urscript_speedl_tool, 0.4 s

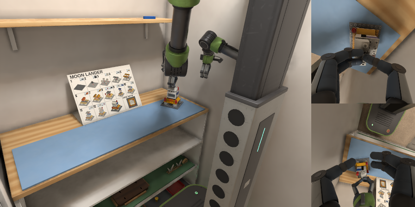R 311 372 1140, 0 100 0, -46 0 -89, 30, tips 0 -24 129, 12 23 130, -12 23 130. L 132 484 1254, 1 100 2, 42 -3 91, 0, tips 0 9 130, 12 -8 131, -12 -8 131. Base. Camera 626, 1 44 90, 100 -3 0

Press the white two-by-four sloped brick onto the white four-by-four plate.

speedl(in_tool([0.000, 0.000, 0.000, 0.00, 0.00, 0.00]), a=5) # right
rq_move(194) # right
set_thumb([0.000, 0.000, 0.000]) # right
set_index([0.000, 0.000, 0.000]) # right
set_middle([0.000, 0.000, 0.000]) # right
speedl(in_tool([0.001, -0.004, 0.001, 0.00, 0.00, 0.00]), a=5) # left
rq_move(255) # left
set_thumb([0.000, 0.000, 0.000]) # left
set_index([0.000, 0.000, 0.000]) # left
set_middle([0.000, 0.000, 0.000]) # left
set_base([0.000, 0.000, 0.000])
